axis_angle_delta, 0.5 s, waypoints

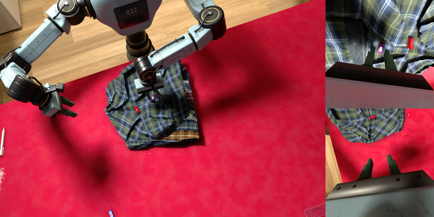R 435 -340 209, 5 39 -92, 99 6 9, 40. L 398 -30 45, 1 0 -100, -8 -100 -1, 26. Camera 990 -78 1108, -43 6 -90, 32 94 -9

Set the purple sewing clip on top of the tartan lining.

right position: 0.0 0.0 0.0
left position: 0.3 3.9 10.4; rotation: 0.07 0.03 -1.00 0.7
